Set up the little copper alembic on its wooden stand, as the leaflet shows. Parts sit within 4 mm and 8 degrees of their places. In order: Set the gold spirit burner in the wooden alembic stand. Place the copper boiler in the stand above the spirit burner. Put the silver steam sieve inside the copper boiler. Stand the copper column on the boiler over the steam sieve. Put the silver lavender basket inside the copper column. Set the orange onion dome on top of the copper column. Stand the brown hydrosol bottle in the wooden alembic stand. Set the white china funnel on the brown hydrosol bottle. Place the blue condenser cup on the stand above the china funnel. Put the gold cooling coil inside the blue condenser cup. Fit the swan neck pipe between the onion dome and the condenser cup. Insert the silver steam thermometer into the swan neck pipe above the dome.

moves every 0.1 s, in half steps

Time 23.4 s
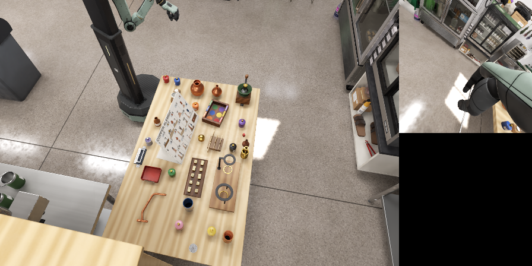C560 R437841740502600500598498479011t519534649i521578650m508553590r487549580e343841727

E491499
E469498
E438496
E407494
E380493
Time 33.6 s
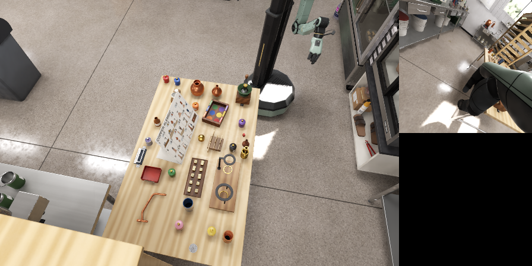C560 R704841607500600498472498404011t519534649i521578650m508553590r487549580e698841702

B508500494
B505500495
hold
hold
hold
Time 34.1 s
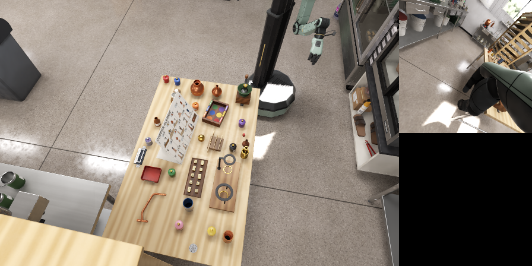C560 R705841605500600498472498404011t519534649i521578650m508553590r487549580e700841701

hold
hold
hold
hold
B503500498
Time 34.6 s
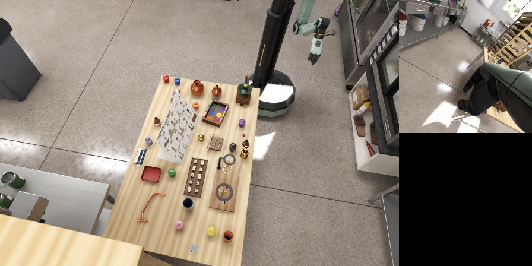C560 R704841605500600498471498404011t519534649i521578650m508553590r487549580e699841701

B506500495
B510500492
B514500488
B518500485
B521500483
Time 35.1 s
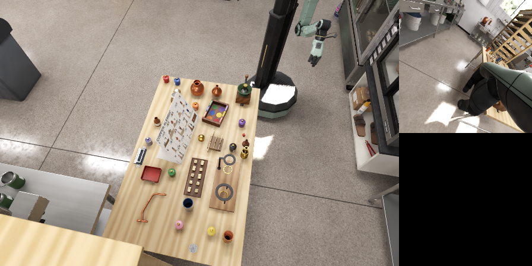C560 R704841599500600498467498406011t519534649i521578650m508553590r487549580e703841696

B525500480
B528499477
B531499473
R499500498 B535499472
B538499469
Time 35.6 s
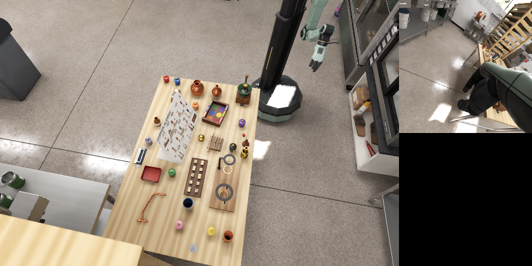C560 R704841585499600498458498409011t519534649i521578650m508553590r487549580e712841682

B541499465
B544499462
B547498460
B549498457
B551498456
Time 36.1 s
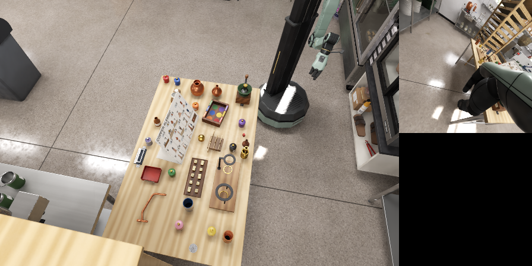C560 R700841565499600498444498417011t519534649i521578650m508553590r487549580e723841660

B554498454
B556497451
B558497450
R499502498 B559497450
B561497448
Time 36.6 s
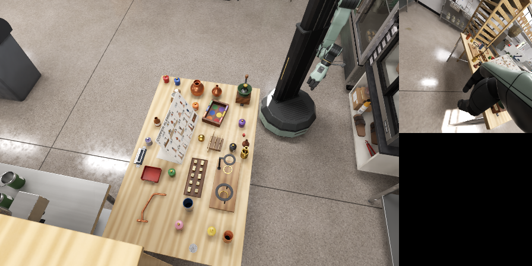C560 R691841541499600498429498429011t519534649i521578650m508553590r487549580e731841630

B563497446
B564497446
B565496444
B566496443
B566496445
